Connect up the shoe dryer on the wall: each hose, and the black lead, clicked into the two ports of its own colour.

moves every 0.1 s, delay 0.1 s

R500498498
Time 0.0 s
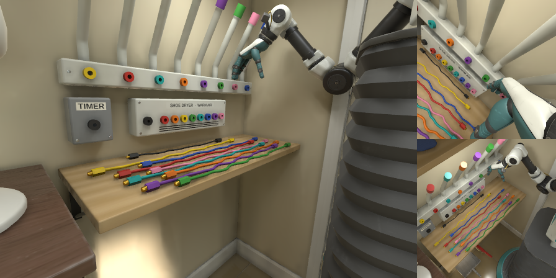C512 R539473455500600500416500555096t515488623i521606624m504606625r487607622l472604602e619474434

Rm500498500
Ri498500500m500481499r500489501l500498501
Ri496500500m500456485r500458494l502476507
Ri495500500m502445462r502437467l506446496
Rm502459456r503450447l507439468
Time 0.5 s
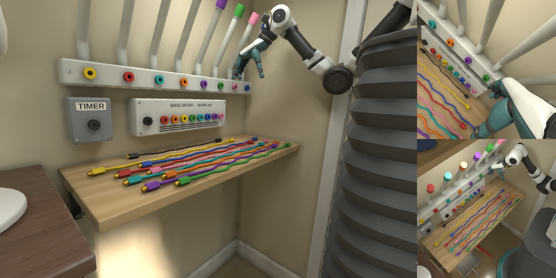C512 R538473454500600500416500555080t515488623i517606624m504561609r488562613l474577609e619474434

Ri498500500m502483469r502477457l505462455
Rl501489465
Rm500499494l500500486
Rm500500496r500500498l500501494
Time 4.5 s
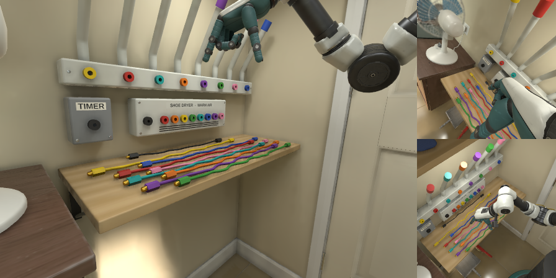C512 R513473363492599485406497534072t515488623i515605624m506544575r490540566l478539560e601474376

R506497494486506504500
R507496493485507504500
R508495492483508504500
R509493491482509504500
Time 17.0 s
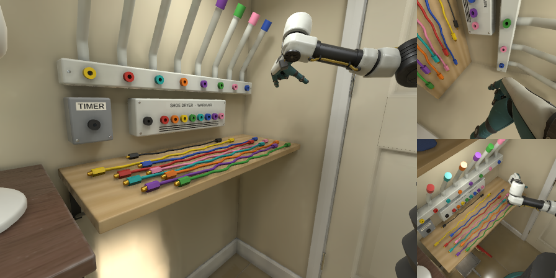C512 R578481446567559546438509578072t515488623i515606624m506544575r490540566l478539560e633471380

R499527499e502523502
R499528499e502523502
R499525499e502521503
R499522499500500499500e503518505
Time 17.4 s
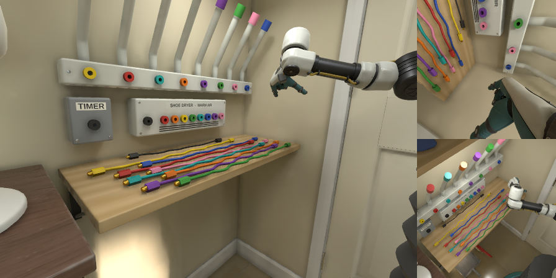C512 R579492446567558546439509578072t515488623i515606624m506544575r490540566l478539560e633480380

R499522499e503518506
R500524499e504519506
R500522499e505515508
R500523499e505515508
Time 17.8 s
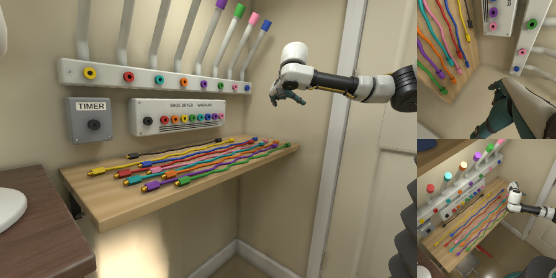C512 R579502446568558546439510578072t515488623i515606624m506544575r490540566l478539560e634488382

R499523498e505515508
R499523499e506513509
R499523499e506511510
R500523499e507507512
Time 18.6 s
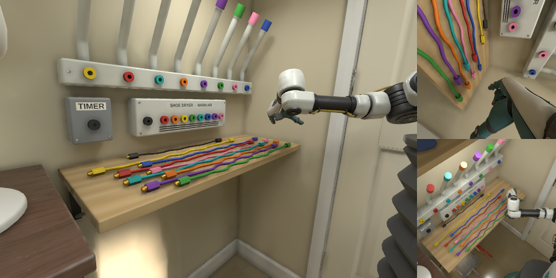C512 R579518446567558546439510578072t515488623i515606624m506544575r490540566l478539560e639491391

Re501493503
hold
hold
hold
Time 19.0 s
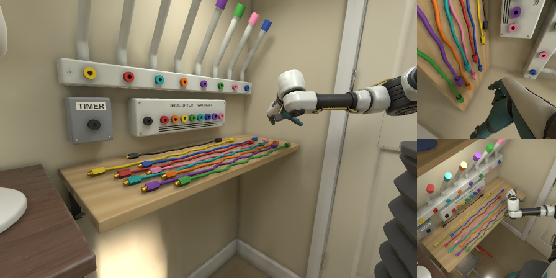C512 R578518446567559546439509578072t515488623i515606624m506544575r490540566l478539560e640489392

R502506502t500504501i500496501
R505513504t500512501i500489501
R509525509t500512501i500487501
R512532511t500513500i500487500
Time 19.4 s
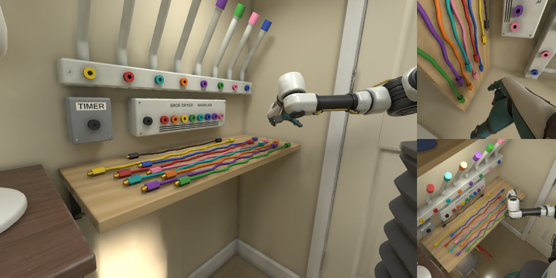C512 R580521447567559545439509578059t515496624i515597625m506544575r490540566l478539560e641490391

R511531511t500512500i500487500
R508523507t500513500i500487500
R504511504t500513500i500487500
Rt500511500i500488500
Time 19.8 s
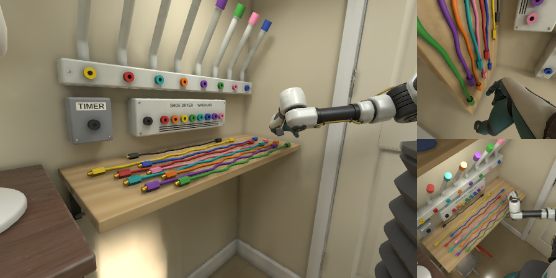C512 R583532451567559545439510578036t515511624i516580625m506544575r490540566l478539560e642495387

R500500500t500510500i500488500
Rt500509500i500494500
Rt500508500i500496500
R500498499t500503499i500495499m500500499l501500499
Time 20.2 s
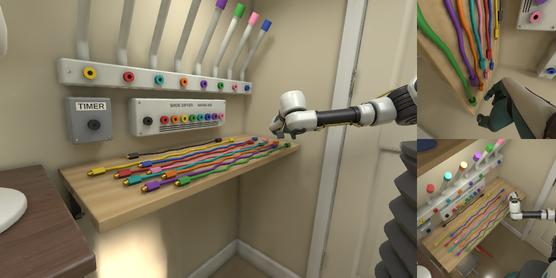C512 R583533451567559545439509578016t515525624i516569625m506544575r490540566l478539560e642495387

Rt502519494i503477493m500500497r500500498l501500498
Rt500507499i500494499m500500499r500500499l500500499
Rt502522493i503482493m500500498r500500498l500500498
R501501499t499500501i499503502m500500501r500500501l500500501
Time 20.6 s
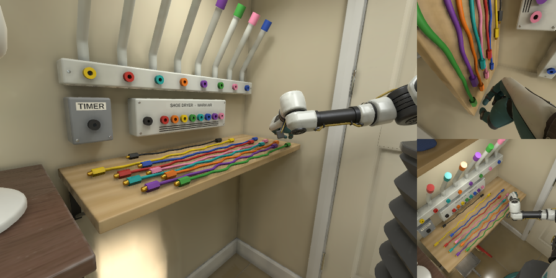C512 R583532451567559545439509578000t516536622i517555622m506544573r490540565l479539559e642495387

R502505500t499490503i498512503m500500502
R504512502500501500500m500500502
R505519503i498509502
R505521503501501500500
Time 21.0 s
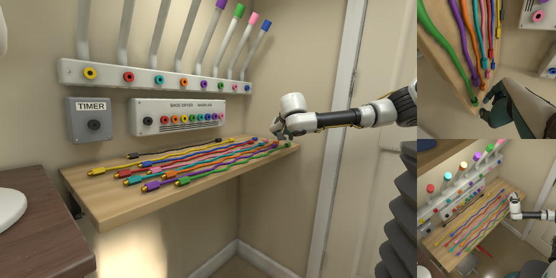C512 R584535452567559545439510579009t515530624i516564625m506544574r490540566l479539560e642499385

R503517501
R501510499t500499500
R500505498
hold
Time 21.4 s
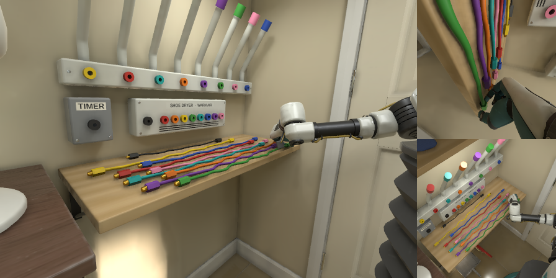C512 R585542453568558545439509579012t515528624i515566625m506544574r490540566l479539560e641505381

hold
Rt500505500i501494500
R500500499i501495500
Ri501494500
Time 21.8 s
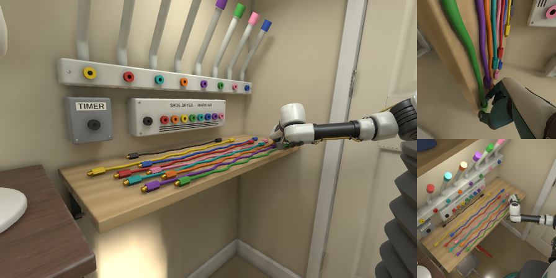C512 R585542453568558546439508579008t515531624i515565626m506544574r490540566l479539560e641505381

R501499499t500504500i501492499
Rt500505499i501492498
Rt501516494i503482493m500500498r500500498l500500498
Rt503527489i505473488m500500497r500500497l501500497
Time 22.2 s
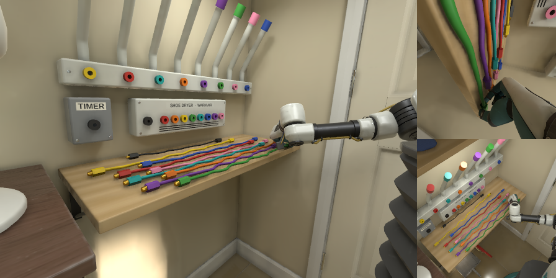C512 R585541453568558545439509579006t515532625i515562626m506544574r490540566l479539560e641504381

Rt504530486i506471486m500500497
Rm500500497r500500497l501501497
Rt503529487m500500497r500500497
Rm500500497l500500498
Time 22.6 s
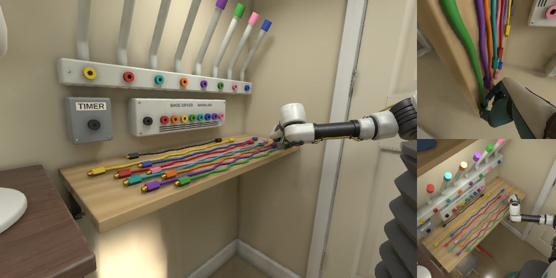C512 R585542453568558545439509579003t516534624i515561625m506544570r490540562l479540556e641504381

Rm500500497r500500497l500500498
hold
R500495499m500500497r500501497l500501498
R500489499
R500480500t503526489i505474489m500500497r500501498l500501498
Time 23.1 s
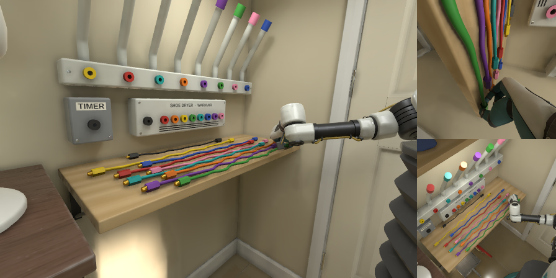C512 R585541453568558545439509579003t516534624i515561625m506544566r490540558l478540553e642503382

R500473499t501518494i503482494m500500497r500501498l500501498
R500475499t500512496i502487496
R499480498m500501498r500501499
Rt500513496r499502499
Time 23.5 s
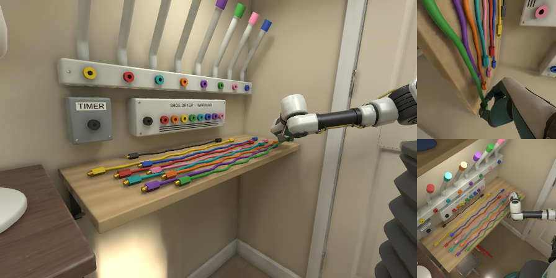C512 R585533453567558545439509579004t516534624i515561626m506544563r490541556l478542551e644490389

R499494499
hold
hold
hold
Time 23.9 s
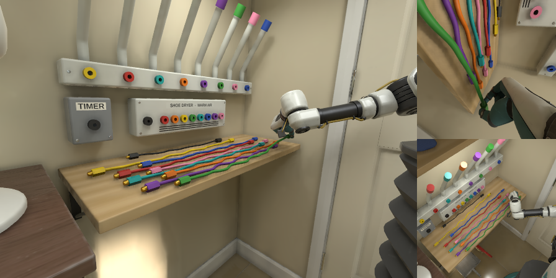C512 R585532453568558545439509579005t516533624i515561625m506545562r490543555l478542551e644488390

hold
hold
R501498500
hold
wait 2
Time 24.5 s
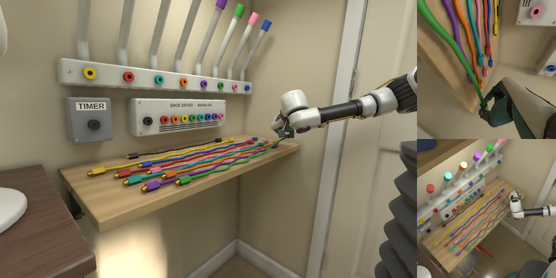C512 R586532453568558545439509579005t516533624i515561625m506545562r490543555l478542551e644487391

hold
R500502499
R500508499
R500517499
R499522498499500500500
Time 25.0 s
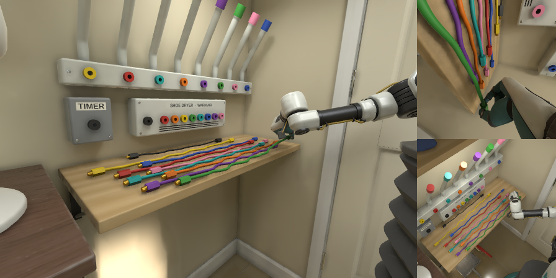C512 R586535453568558545440509579005t516533624i515561625m506545562r490543555l478542551e643494387

R499521498
R499515498
R500507499
R500502499
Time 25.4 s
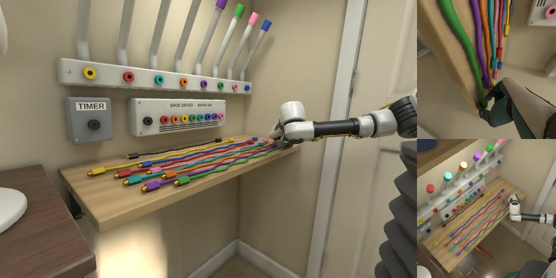C512 R585541453568559544440510579005t516533624i515561625m506545562r490543555l478542551e641504381

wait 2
Rt500510497i502490497
Rt500503499i501496499
Rt500499500i500501500
Rt500497500i499503500
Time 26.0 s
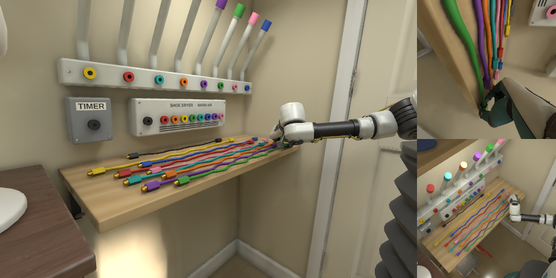C512 R585541453568559545440510579007t516532624i515562626m506545562r490543555l478542551e641504381

Rt500497500i499504500
hold
Ri500504500
hold
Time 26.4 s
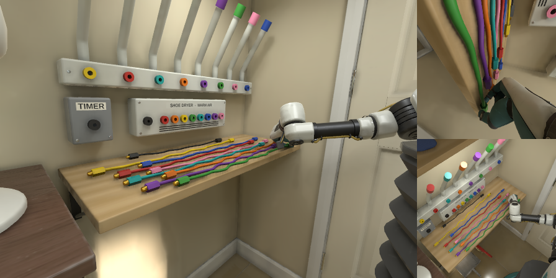C512 R585542453568559545440510579011t515529624i515564625m506545562r490543555l478542551e641504381

R500498499i500504500
R500494499
R499489499i500503501
R498481498i500500501m500499502r500499502l500499501
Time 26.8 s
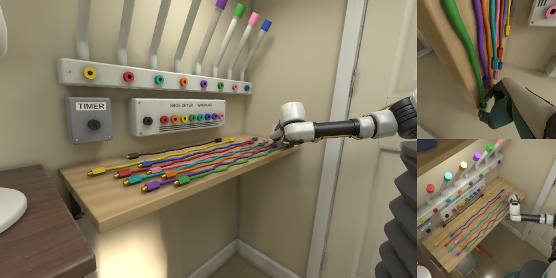C512 R585540453568559545439510579012t515529624i515568625m506545562r490543555l478542551e641502382

R496476496t500499500i500498500m500499506r500498504l500499504
R496477495m500500507r500498507l500499503
R497483496m500499507l501499505
R498490497m500500504
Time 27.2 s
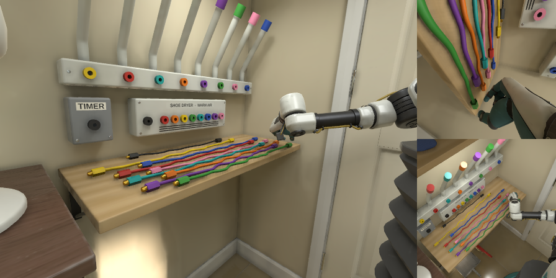C512 R584533452568559545439510579012t515528624i515566625m507544570r490541562l478540556e642496387

Rr500500502l500500503
Rm500500502r500500502l500500502
R500498499r500500502
Rm500500502r500500502l501500501
Rm500500502l501500501
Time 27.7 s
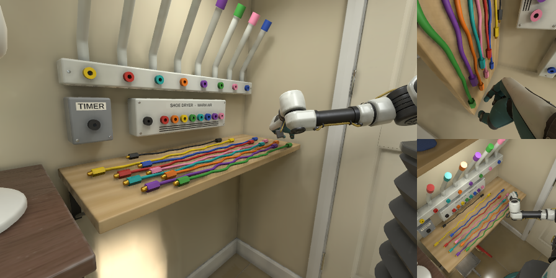C512 R584532451568559544440510579011t515528624i515566625m507544572r490541565l478540558e642495387

hold
R501501500500501500500l500499501
R503505500501502500500
R505512500501504500500
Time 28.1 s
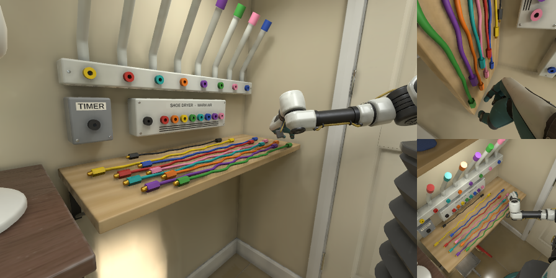C512 R584533452568559544440510580011t515528624i515566625m507543574r490541566l478539559e642497386

R507520500501505500500
R506522500500504500500
R503519500
R501510499
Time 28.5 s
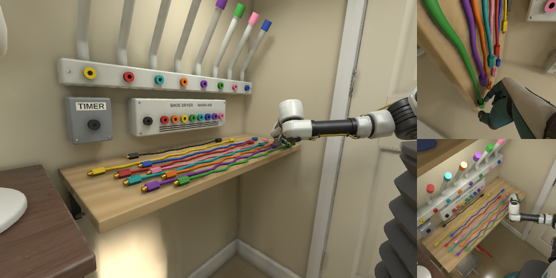C512 R586541452570558541444509583012t515528624i515567625m507543574r490541566l478539560e639506381

R500505499
hold
hold
hold
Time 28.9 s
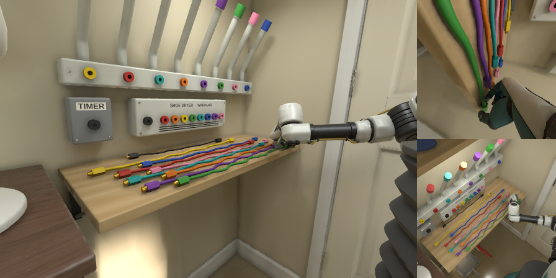C512 R586542452570558541444509583011t515528624i515566625m507543574r490541566l478539560e638507380

R501500499t500504500i501495500
hold
Rt500504500
Rt500504500i501494500
Rt499500500i501497500
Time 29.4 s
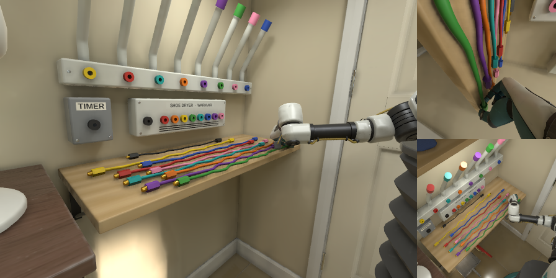C512 R586541452570558541444509582007t515532624i515564626m507543574r490541566l478539560e639507380

R502499498t500510497i502487496m500500499r500500499l501500499
R502495498t502522492i504476490m500500497r500500497l501500497
R501489498t504530487i506470485
R500480499t503526489i505475489m500500497r500500497l501501497
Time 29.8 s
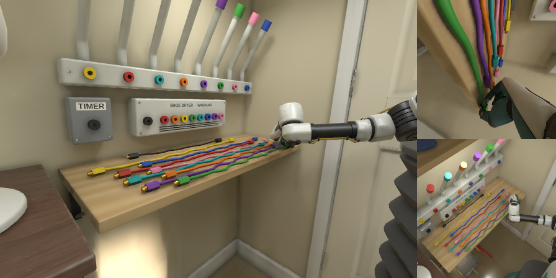C512 R586540452570558541444509582003t516533624i516560625m507544571r490540563l479539557e639505381

R499474499500501500500t501519493i503483494m500500497r500500497l501501497
R500475499t499513496i502488497m500500497
R500481499i502488496m500500497r500500497l500500498
R500489499i502487496m500500497r500501497l500500498
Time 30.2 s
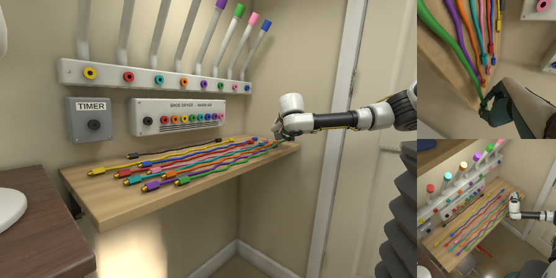C512 R586532452570558540445509583004t516533624i515561625m507544568r490540560l479540554e641497387

R500494499m500500497l500500498
hold
Rm500500497r500501498l500501499
hold
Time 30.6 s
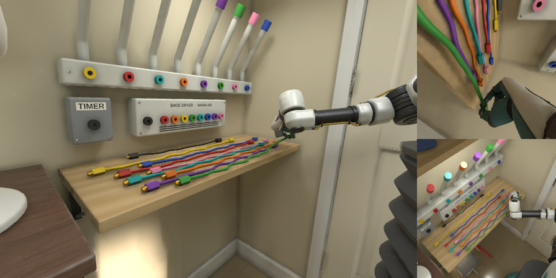C512 R586532452570558540445509583004t516533624i515561625m507544565r490541558l479540552e642495388

R500500499
R500505499m499501499r500501499l500501499
R500512499
R500520499
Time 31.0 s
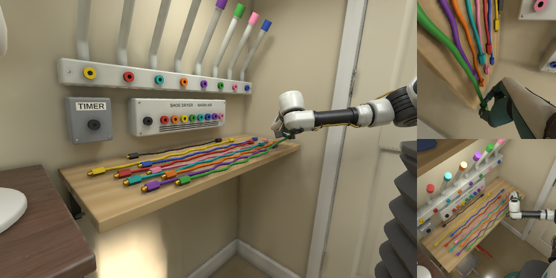C512 R586534452571558540445509583005t516533624i515561625m506545563r490543556l478542551e641498386

R499521498500499500500
R500518498
R500510499
R500504499
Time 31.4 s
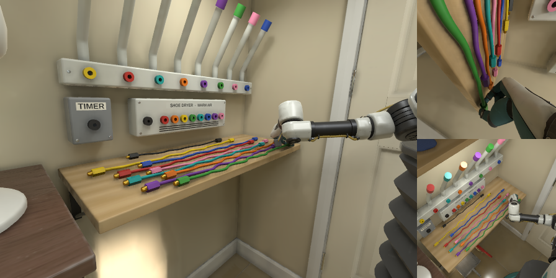C512 R586541452570558540444510583005t516533624i515561625m506545563r490543556l478542551e639506380

hold
R500499499
R500499499
hold
